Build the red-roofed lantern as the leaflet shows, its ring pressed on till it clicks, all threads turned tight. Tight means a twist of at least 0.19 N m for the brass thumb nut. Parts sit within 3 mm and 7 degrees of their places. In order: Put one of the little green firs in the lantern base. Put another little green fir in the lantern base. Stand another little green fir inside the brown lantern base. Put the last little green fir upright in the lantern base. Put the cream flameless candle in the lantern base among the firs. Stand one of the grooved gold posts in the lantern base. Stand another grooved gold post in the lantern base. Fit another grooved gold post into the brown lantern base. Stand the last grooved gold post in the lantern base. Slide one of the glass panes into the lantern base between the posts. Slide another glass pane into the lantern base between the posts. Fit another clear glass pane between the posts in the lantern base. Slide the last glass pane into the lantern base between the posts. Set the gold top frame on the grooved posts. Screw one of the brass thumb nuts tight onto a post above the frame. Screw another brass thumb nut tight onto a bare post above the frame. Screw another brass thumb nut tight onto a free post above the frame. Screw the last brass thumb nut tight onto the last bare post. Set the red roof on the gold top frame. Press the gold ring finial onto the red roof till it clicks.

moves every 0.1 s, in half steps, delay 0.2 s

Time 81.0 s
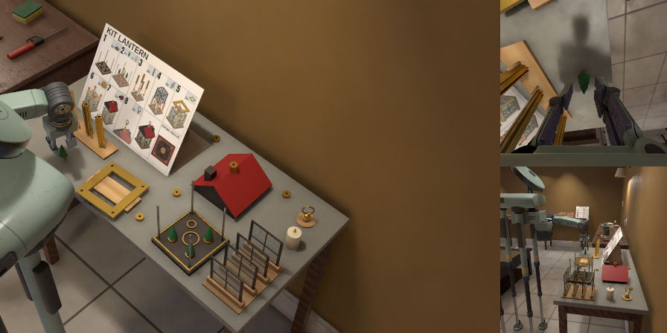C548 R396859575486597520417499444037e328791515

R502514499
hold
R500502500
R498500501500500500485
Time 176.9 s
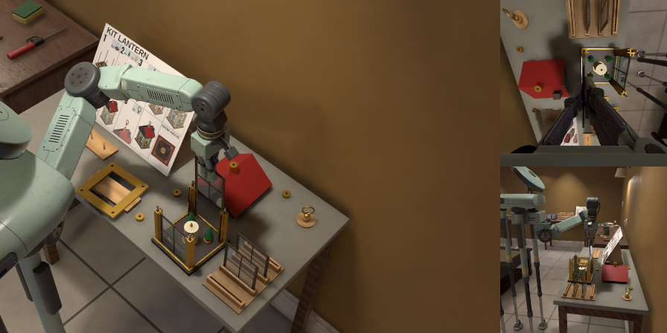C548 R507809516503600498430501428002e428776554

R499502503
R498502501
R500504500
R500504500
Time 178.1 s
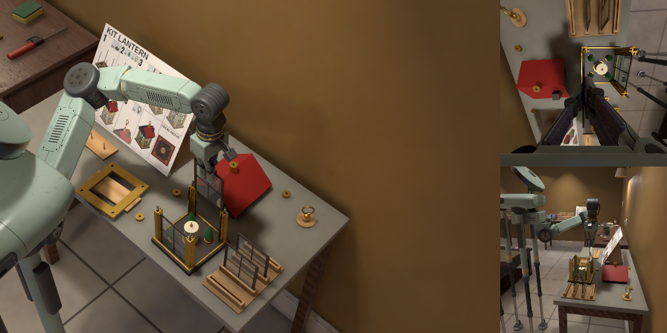C548 R506811516503600498430501428002e427777555

R504536494
R504544494503500503500
R501562497
R502580499
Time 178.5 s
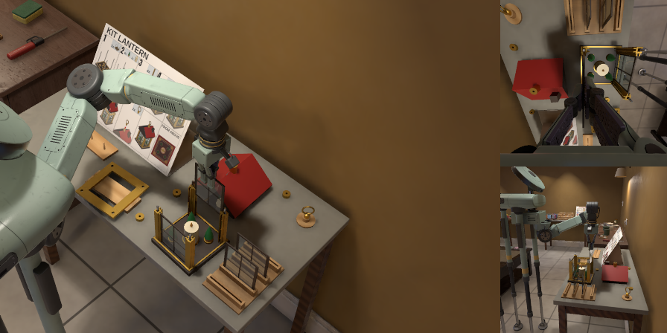C548 R507816515500600500430500428002e429778555

R501588502
R500582500
R499564498
R500542500
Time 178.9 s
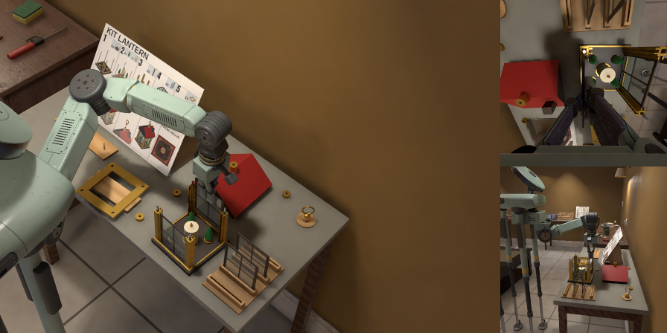C548 R507832515500600501430500428002e429785557

R500524500
R500516500
R500508500
hold
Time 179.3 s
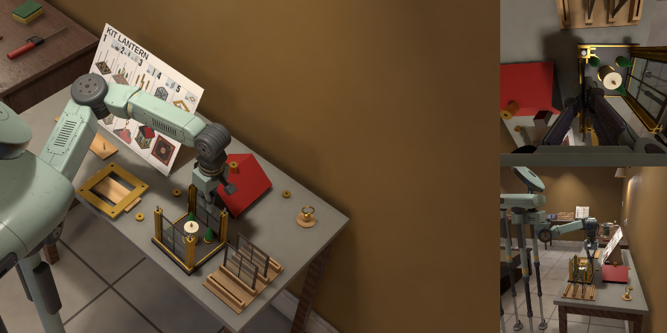C548 R507841515500600501430500428002e429790558

hold
R500500500500500500510
hold
hold
hold
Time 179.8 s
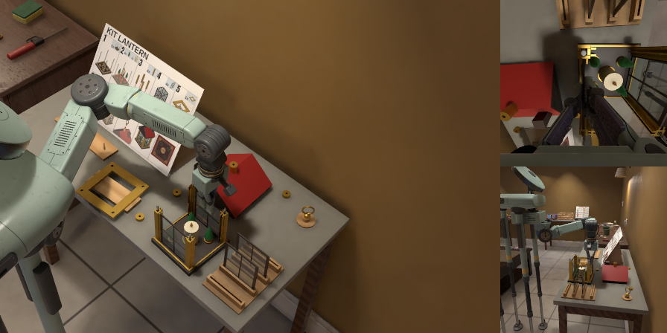C548 R507842515500600501430500428003e429790558

hold
hold
hold
hold
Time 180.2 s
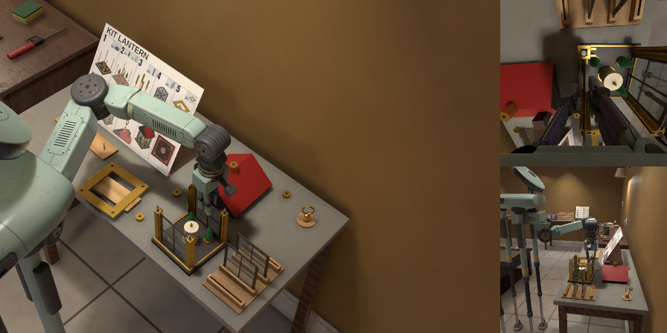C548 R507842515500600501430500428016e429790558

hold
R500480500
R499456498
R503430497
R509420490500500500524
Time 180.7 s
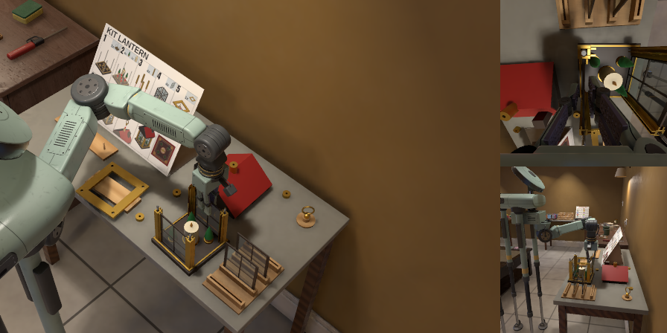C548 R507841515500600501430500428016e429790558

R530424471500498500500
R550440446
R574462424500496500500
R588480410500496500500
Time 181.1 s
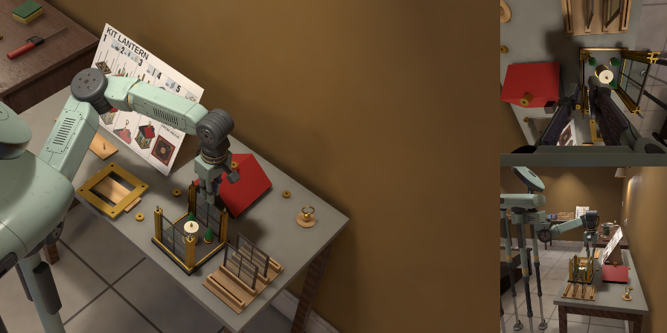C548 R510825513500600501431501428020e432782555

R594504404500494500500
R588524406
R573542423499496498500
R554550445
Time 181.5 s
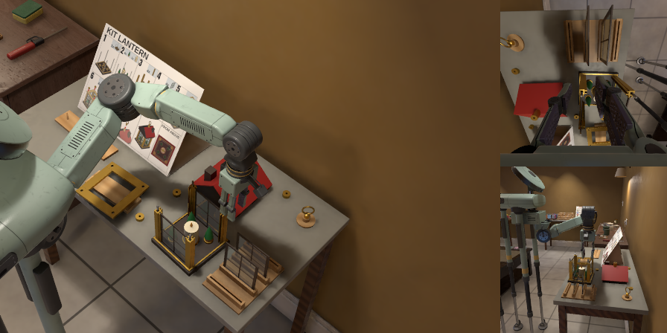C548 R526820495499600501433500426040e452776544

R532550471499498498500
R513540489
R502522499
hold
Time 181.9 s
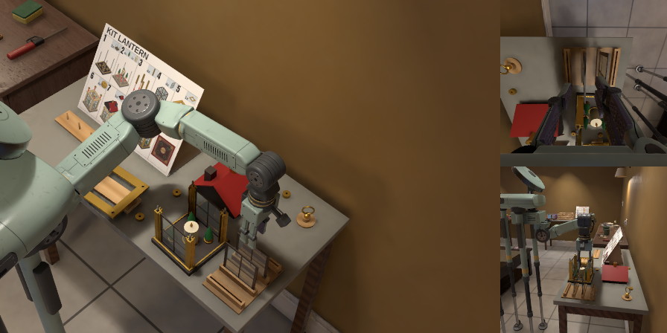C548 R538829483499600501434500425040e465780535

hold
hold
hold
hold
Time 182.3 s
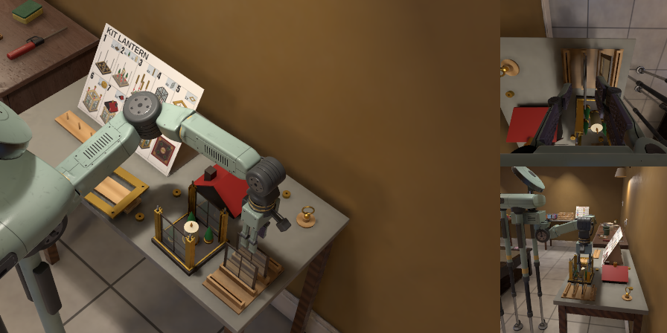C548 R538832483500600500435500424040e465781535

hold
R500514500500500500478
R500532500
R500546500498500501500e504532509
R500548500
R498540501
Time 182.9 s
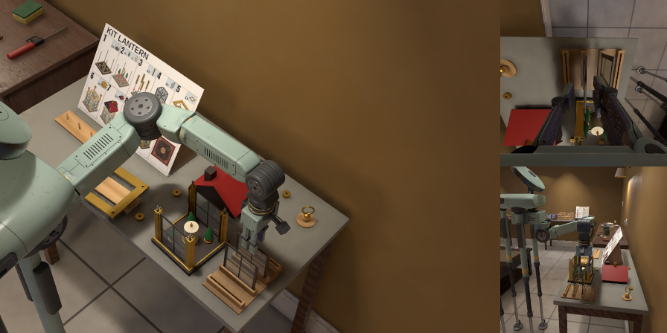C548 R538836483500600500434500424028e466782536

R498526501
R500512500
hold
hold
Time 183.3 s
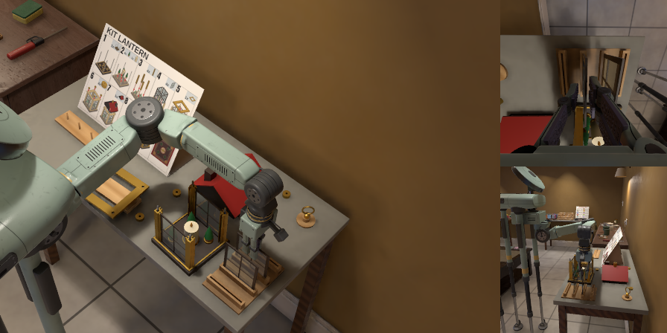C548 R538843483500600500434499424018e466788537

R500500500500500500482
hold
hold
hold
hold
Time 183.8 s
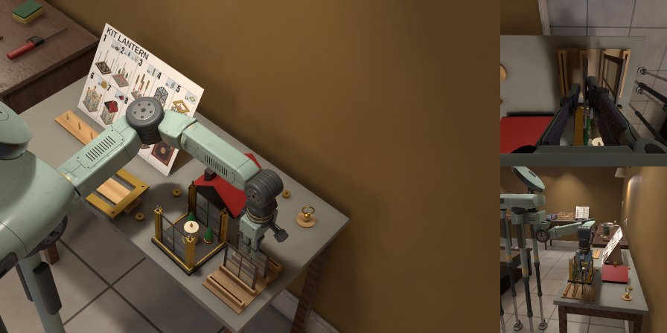C548 R538844483500600500434499424010e466788537

hold
hold
hold
hold
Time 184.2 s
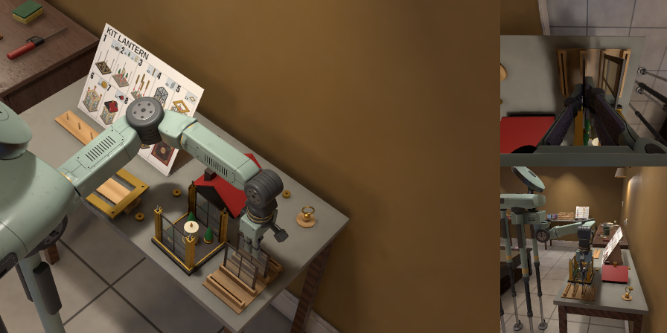C548 R538844483500600500434499424002e466788537

hold
R500478500
R499454503500498500500
R485426510500488500500
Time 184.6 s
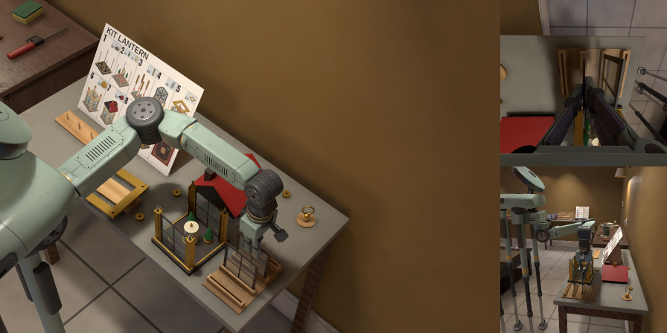C548 R538844483499600500434499424002e466788537

R469408520500478500500
R453394529500468500500
R445388534500460500500
R438382539500454500500
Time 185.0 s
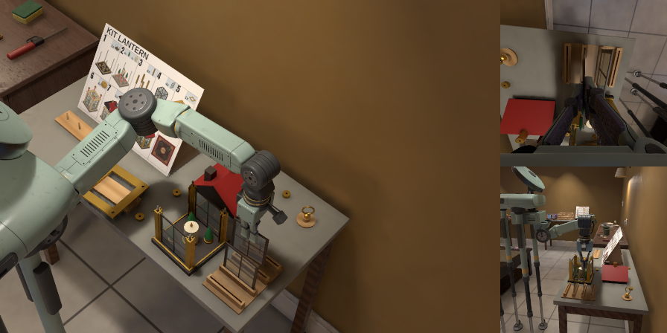C548 R534828486500600500443500418002e462781538

R438382539500454500500
R437386542500452500500
R431388544500450500500e440464510
R423410549500444500500e433480520
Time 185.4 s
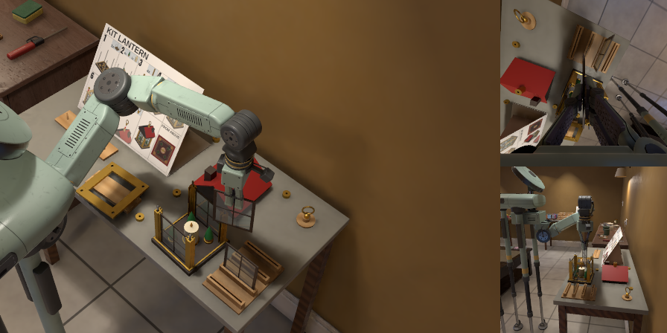C548 R521804494501600499471500404002e449768541

R415438557498436501500
R408480561500430500500
R402516563500428500500
R404552563500430500500
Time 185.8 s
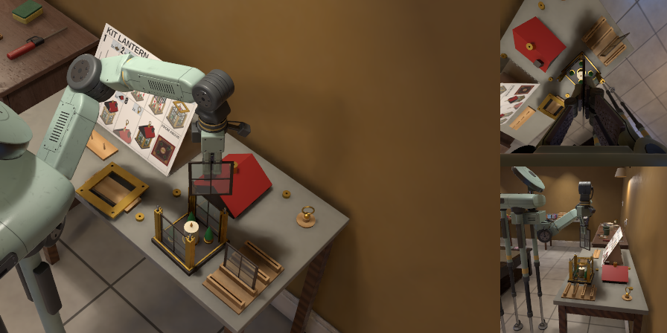C548 R505787504503600500513499401002e433761544

R406570562500430500500
R421566550500442500500
R436556540501452502500
R464542523501472502500
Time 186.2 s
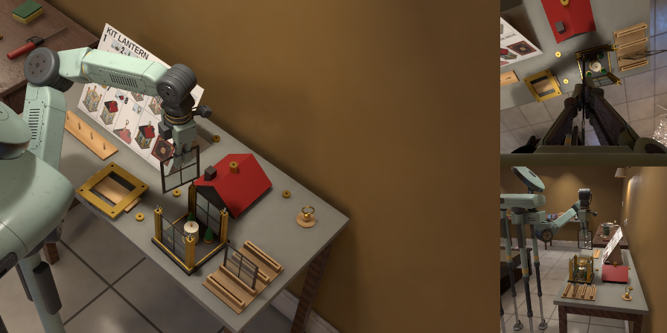C548 R486798517503600502559499419002e407762549

R483534511
R494518502500498500500
hold
hold
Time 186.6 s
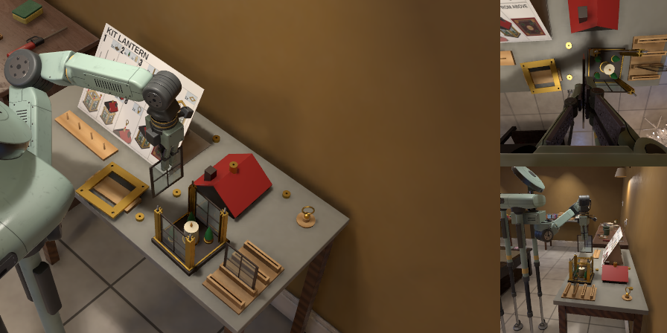C548 R479806521502600502572500430002e395764550

hold
hold
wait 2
R512500491e524518512
R521500483498498501500e544526519
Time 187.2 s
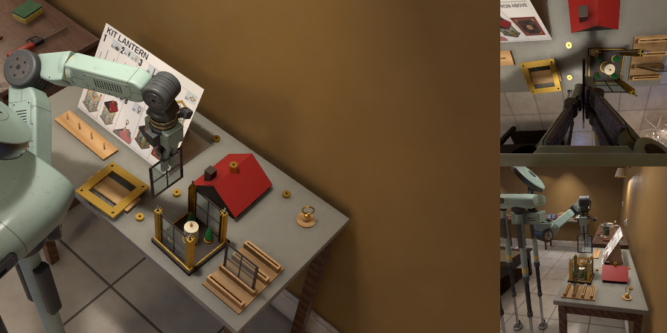C548 R479807521503600502572500430002e394765550

R529500474e550516513
R528500472
R520504479
R511508489
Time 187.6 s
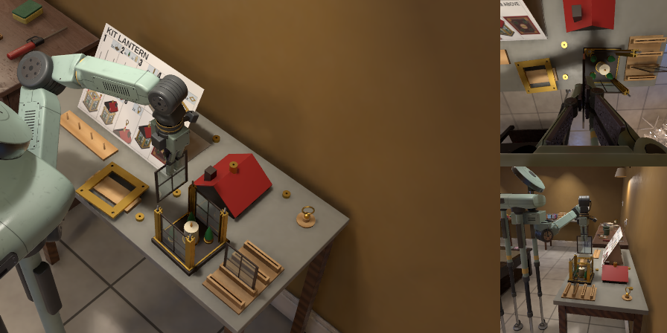C548 R483807517502600501572499431002e401768553

hold
hold
hold
hold
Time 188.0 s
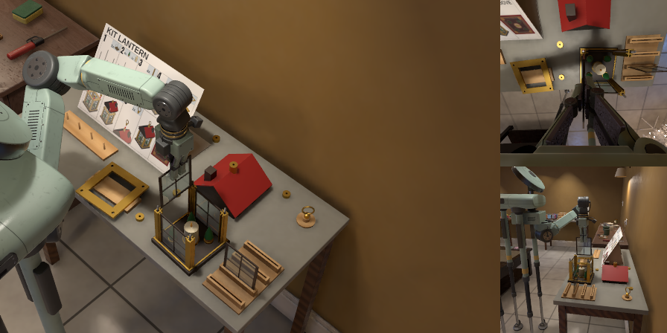C548 R485808515502600502572499431002e405767552

R500502500
R500504500
R500504500
R500504500
hold
R498502501
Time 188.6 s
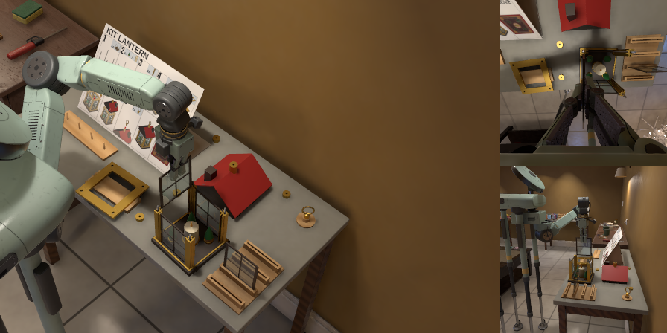C548 R485809515502600502572499431002e404767553

R500500500
hold
hold
hold
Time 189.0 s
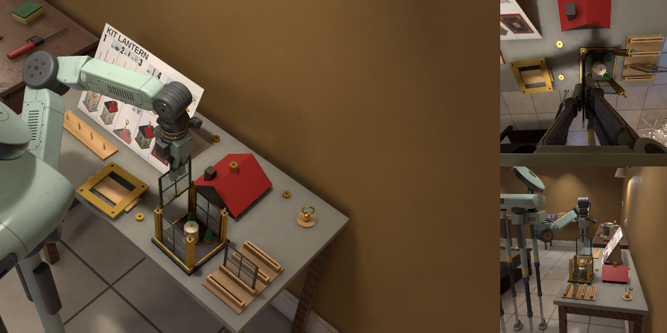C548 R485809515502600501572499431002e404768553

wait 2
R499502503
hold
R497504503
hold
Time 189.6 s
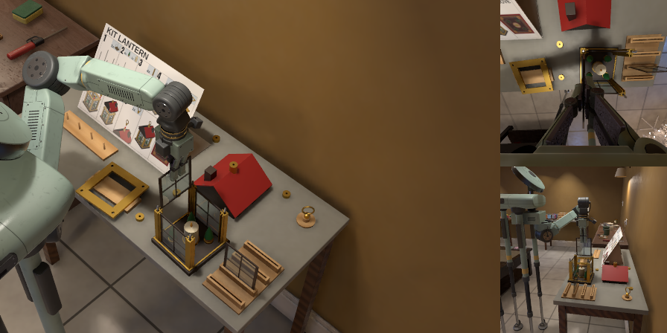C548 R485809515502600501572499431002e404768553

hold
R504502499
R503500497
hold
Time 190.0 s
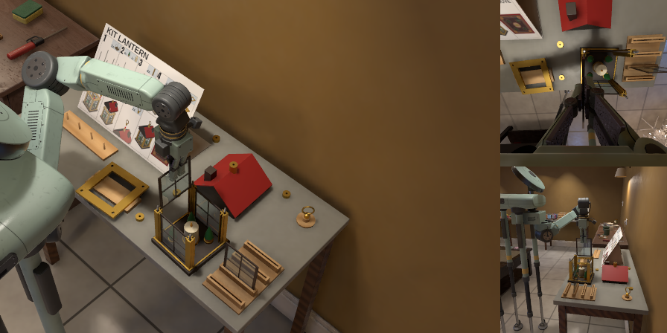C548 R485809516502600502572499431002e404768553

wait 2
R498500501
R497500499
R497500497
R497502497
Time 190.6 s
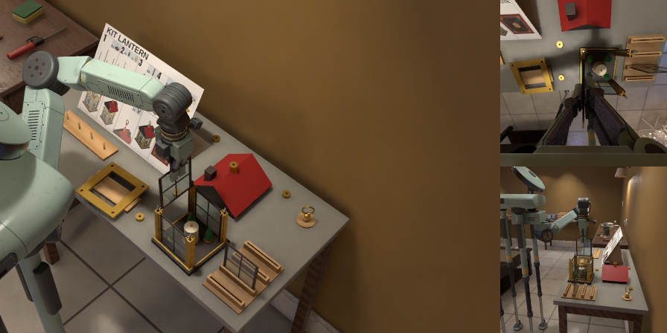C548 R485810515502600502572499431002e404768553

R499504498
R500504500
R500504500
R500504500
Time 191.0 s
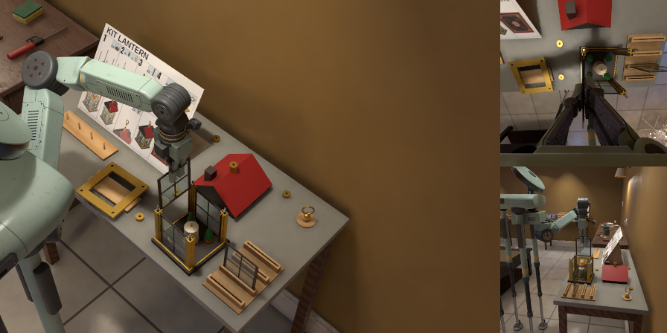C548 R484810515502600502572499431002e404768553

R500504500
hold
hold
hold
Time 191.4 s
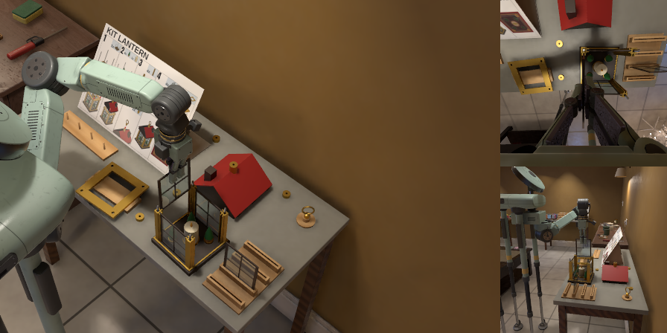C548 R485811515502600502572499431002e404768553

R503512501499500503500
R505524502497502503500
R506536504495502504500
R503546503
R501564502
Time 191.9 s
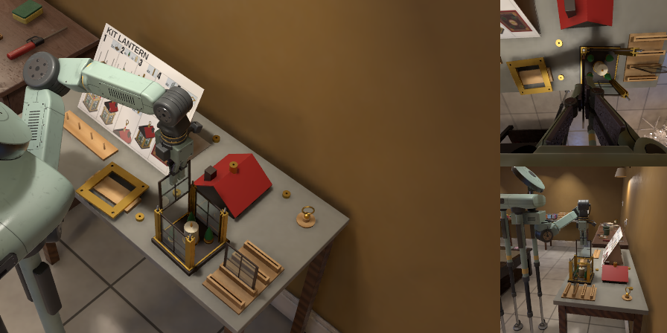C548 R485813515501600501572500431002e405769553

R501580502
R501588502
R500580500
R500560500
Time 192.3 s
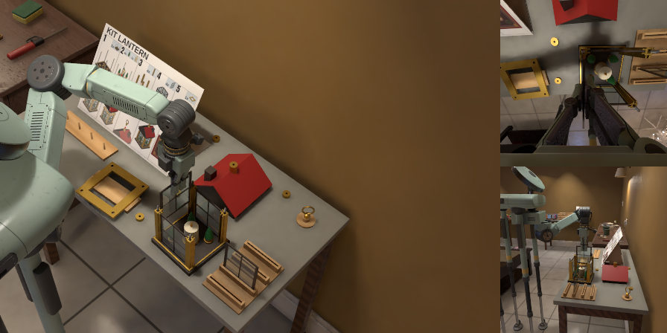C548 R486826515500600499572500430002e405774556

R500540500
R500524500e504516505
R500516500
hold
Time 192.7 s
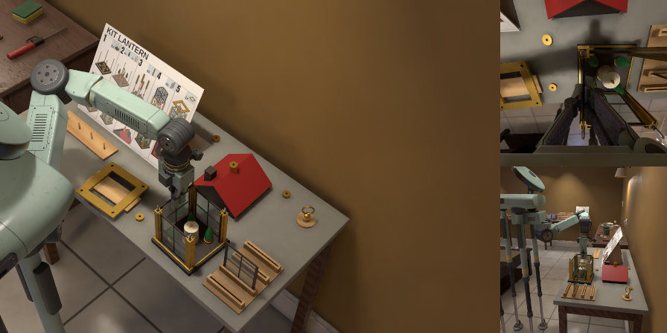C548 R485840515500600499572500430002e405779558

hold
hold
hold
R501500502500500500510
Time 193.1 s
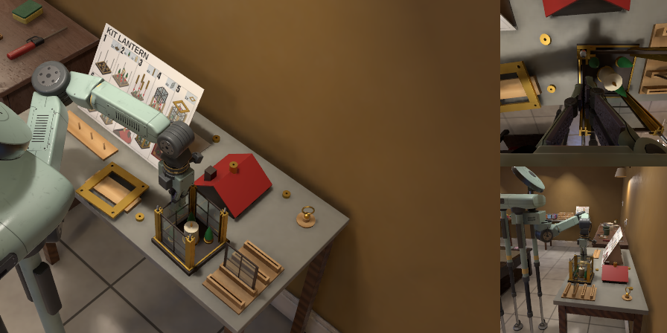C548 R485842515500600499572499430002e406781558

hold
hold
hold
hold
hold
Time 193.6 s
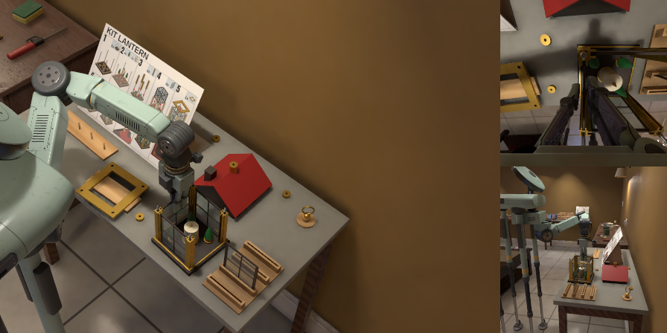C548 R486842516500600499572499430016e406781558

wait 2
R499482498
R499460498
R502438499
R507432495498504501524
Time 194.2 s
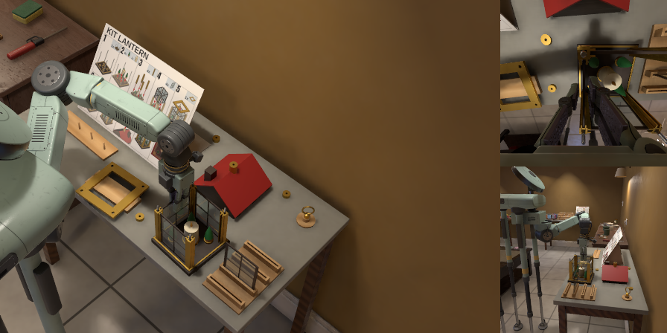C548 R485839515500600499572499430016e405781558

R519446482500518500500
R535466467501534502500
R553482449501552502500
R566488438500564500500
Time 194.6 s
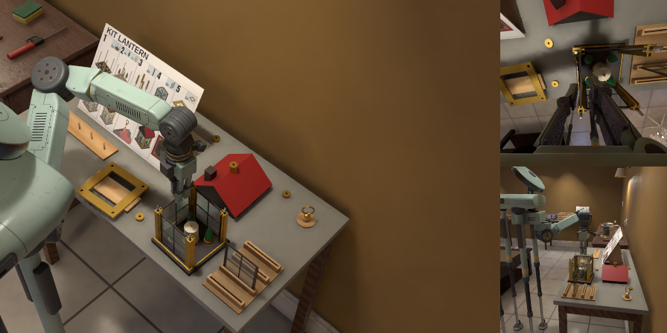C548 R488828513500600499566499425023e407776556

R572490431499570498500
R573494433500570500500e608516480
R573498433500572500500e608520473
R574502431499572498500e605520466
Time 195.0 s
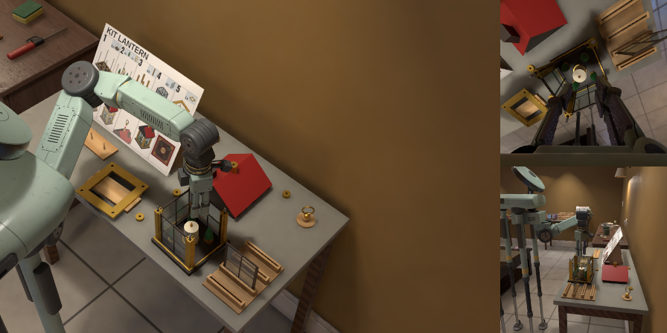C548 R501825501499600499527499404040e426776554

R571506434501570497500e595520463
R568510433501570497500
R569516435500568500500
R566516438500564500500
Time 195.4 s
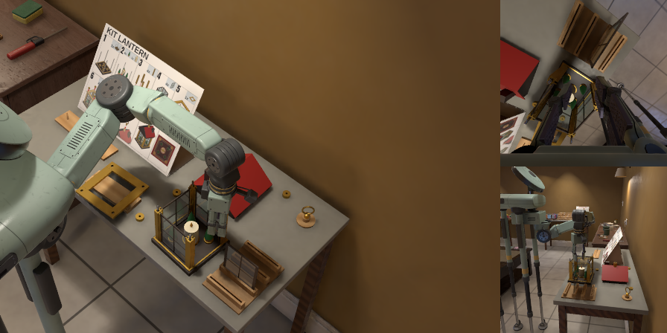C548 R516825487499600500477500403040e448780547

R552514452499550498500
R538516464499538498500
R521522481499522498500
R508524493
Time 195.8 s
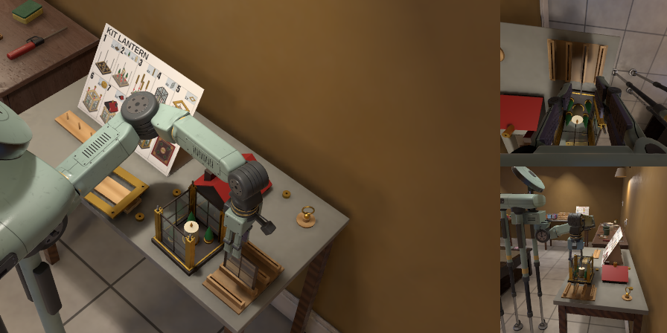C548 R528828475499600500439500420040e464783537

R502516499
hold
hold
hold
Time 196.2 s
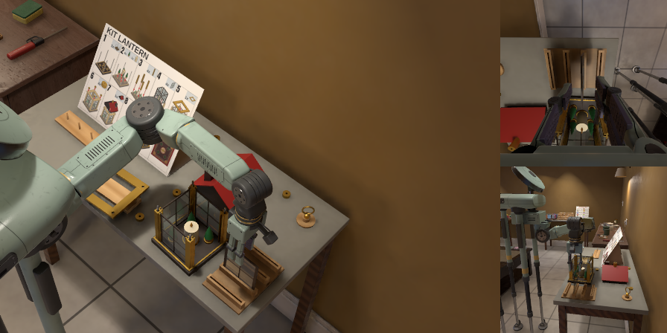C548 R530832473499600500434500425040e467786536

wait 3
R500516500500500500478
R500532500
R500544500
R500546500499500498500
